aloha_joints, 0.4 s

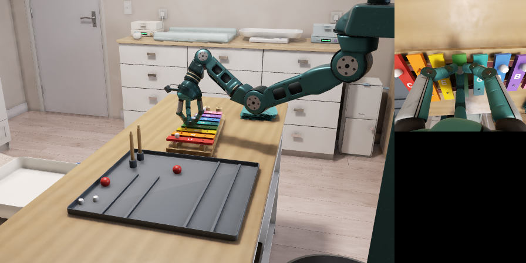R joints 2 55 70 39 -106 126, 639 42 852, 0 0 -100, -35 -94 0, 11, tips 0 -14 152, 11 7 152, -12 7 152. Torso joints 491. Base. Camera -135 1293 1366, 48 -80 -35, -86 -51 0
[0.043, 0.968, 1.216, 0.686, -1.856, 2.196, 0.07, 0.000, -0.014, 0.152, 0.011, 0.007, 0.152, -0.012, 0.007, 0.152, 0.491, 0.000, 0.000, 0.000]

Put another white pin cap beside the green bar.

[0.043, 0.968, 1.216, 0.686, -1.856, 2.196, 0.10, 0.000, -0.016, 0.152, 0.014, 0.008, 0.153, -0.013, 0.007, 0.152, 0.491, 0.000, 0.000, 0.000]
